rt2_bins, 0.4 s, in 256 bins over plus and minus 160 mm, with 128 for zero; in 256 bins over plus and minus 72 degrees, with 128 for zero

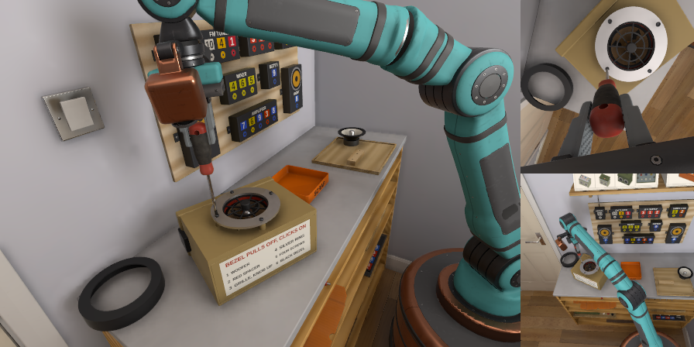R 694 454 1141, 0 0 -100, -88 -47 0, 30. Camera 377 824 1301, 43 -78 -46, -90 -43 -10

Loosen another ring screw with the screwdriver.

0 127 126 128 128 128 212 206
